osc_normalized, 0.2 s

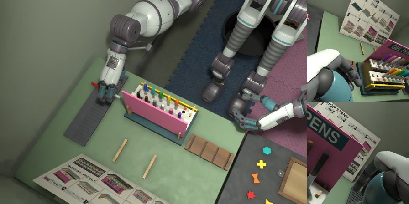R 663 -338 131, 36 3 -93, 91 18 36, 22, tips 21 37 153, 30 79 155, 6 79 155. L 441 87 163, -12 -88 -47, -95 -3 31, 40, tips 21 -28 153, 30 -88 155, 6 -88 154. Camera 927 46 1147, -30 -22 -93, -57 82 -1

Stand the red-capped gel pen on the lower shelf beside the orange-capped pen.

[-0.072, -0.009, -0.173, 0.146, 0.008, -0.045, 0.63, 0.000, 0.000, 0.000, 0.000, 0.000, 0.000, 0.000, 0.000, 0.000, 0.000, 0.000, 0.000, 0.000, 0.000, 0.000, 0.33, 0.000, 0.000, 0.000, 0.000, 0.000, 0.000, 0.000, 0.000, 0.000]
